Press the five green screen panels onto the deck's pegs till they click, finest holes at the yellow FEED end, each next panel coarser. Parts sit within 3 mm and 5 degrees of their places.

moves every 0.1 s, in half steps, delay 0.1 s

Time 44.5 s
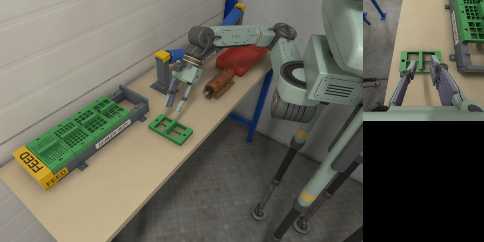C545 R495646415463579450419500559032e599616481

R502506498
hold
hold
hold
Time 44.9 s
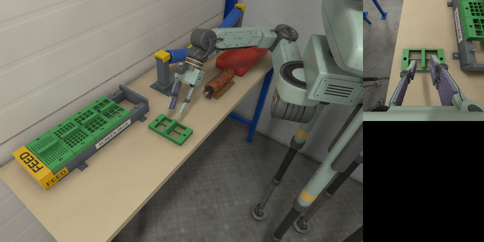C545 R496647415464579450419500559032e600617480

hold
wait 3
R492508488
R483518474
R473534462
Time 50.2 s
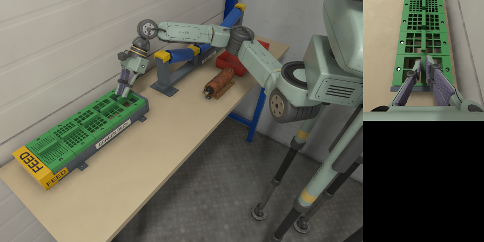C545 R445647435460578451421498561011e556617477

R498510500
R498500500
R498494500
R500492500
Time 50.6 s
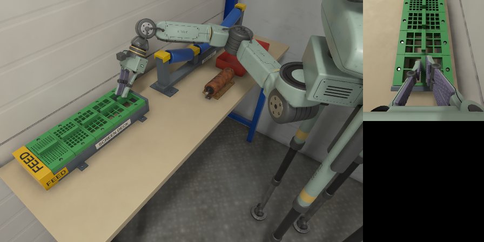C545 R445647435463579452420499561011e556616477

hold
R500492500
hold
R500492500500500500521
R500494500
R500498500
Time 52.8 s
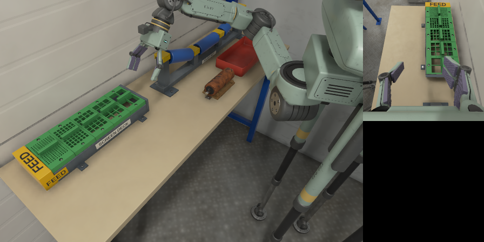C545 R469619427462579452421499561090e573601479

hold
hold
R498500500
hold
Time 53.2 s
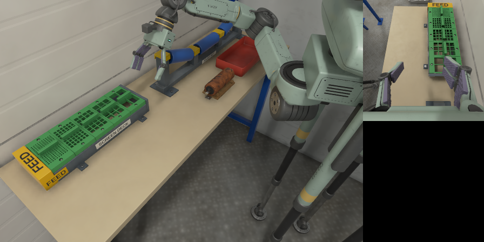C545 R471618427463579452421500561090e575601479

R500500500
hold
hold
hold
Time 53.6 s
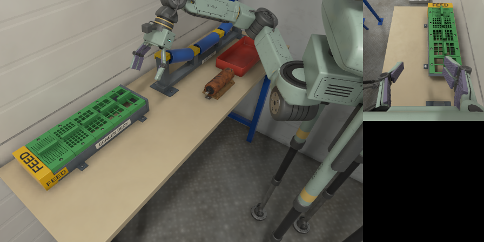C545 R471618427463579452421500561090e575601479

hold
hold
hold
hold
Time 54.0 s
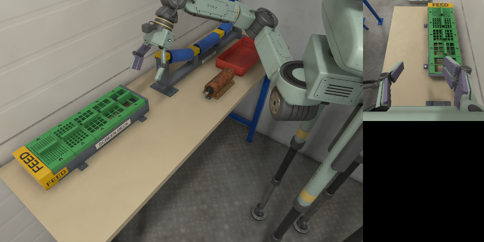C545 R471618427463579452421500561090e575601479

done
